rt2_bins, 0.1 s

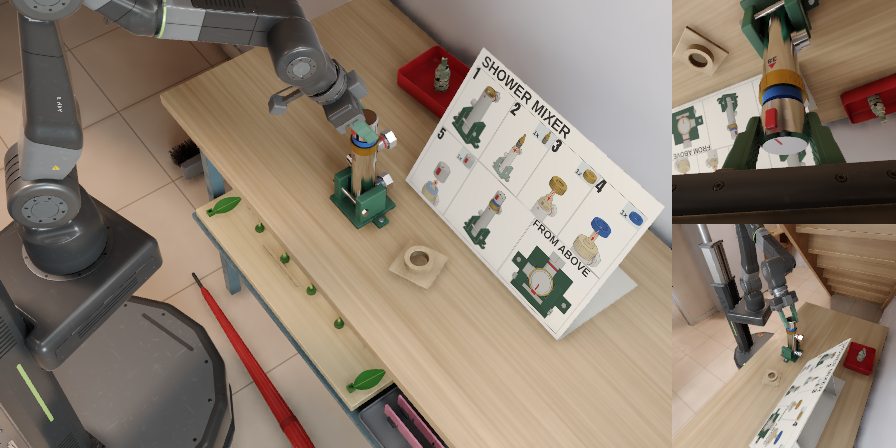R 448 -392 219, 40 -31 -86, 62 79 0, 43. Camera -406 -968 1368, 47 35 -81, 60 -80 0

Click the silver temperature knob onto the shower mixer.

0 128 128 125 128 128 128 180
